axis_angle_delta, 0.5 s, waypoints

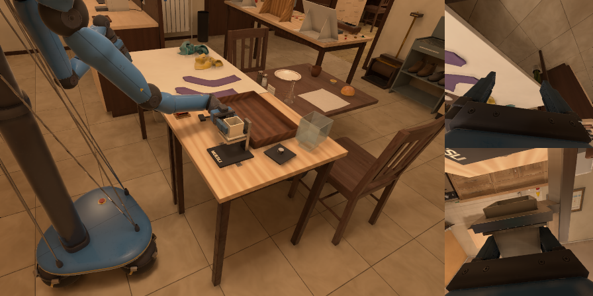R 530 -438 946, -23 -97 0, 97 -23 0, 68. L 452 382 980, 38 17 -91, -41 91 0, 94. Base. Camera -124 -1047 1555, 55 56 -63, 75 -66 6

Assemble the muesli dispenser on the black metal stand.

right position: 0.0 0.0 -0.4; rotation: 0.00 -0.99 -0.13 0.3; gripper: 7.9
left position: 0.0 0.0 0.0
